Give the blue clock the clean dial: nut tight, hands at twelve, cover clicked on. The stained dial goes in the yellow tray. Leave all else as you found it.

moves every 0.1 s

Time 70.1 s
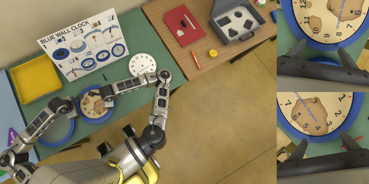C577 R458731292489599499488500599089e532691312 L415730280509599504540500408090e365682221

R499507500 L501506501
R498511500 L501510501
R497512499 L502511502
R496508499 L504507502
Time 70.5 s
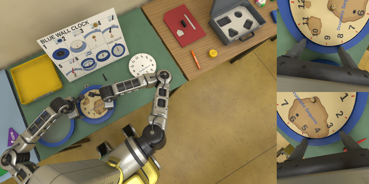C577 R457735291490599499488500599089e531693312 L415734281509599504539500408090e366684222

R495502499 L505501502
R497495500 L503495501
R498489499 L503489501500501499500
R498482499 L503483501
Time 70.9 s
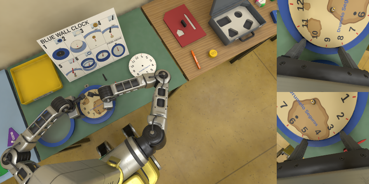C577 R457734292490600499488500599090e530693312 L416733281509600503540500408090e366683222

R498479499 L503479501
R498483499 L502482501
R498489499 L503488501
R498494499
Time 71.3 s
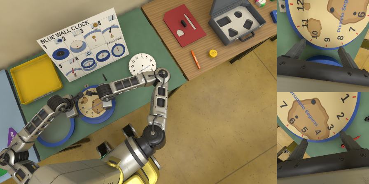C577 R457727292490600499489500599090e529690313 L416726281509600503539499408090e366680223

hold
hold
B501500500
B509500500
B524500500
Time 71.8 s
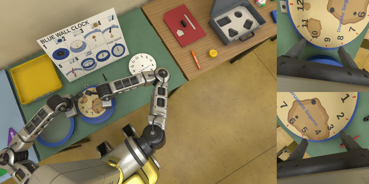C577 R456726292490600499489500599090e528690314 L416725281509600503539499408090e366680224

B539500501
L501500502 B548500501
B548500501
B541500501
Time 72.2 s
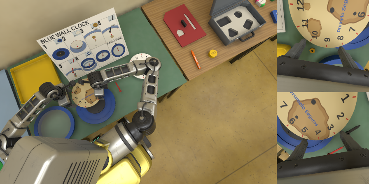C577 R446726306490600499489500599090e516690330 L405725296509600503540499408090e355680240

L503499500 B528500501
hold
hold
hold
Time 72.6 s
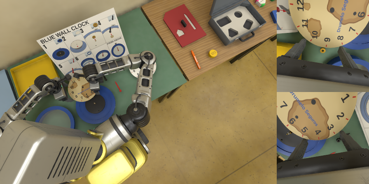C577 R440726314490600499488500599090e512690336 L400725303509600503540499408090e350680245

R498499499
hold
hold
R497499492 L502499494
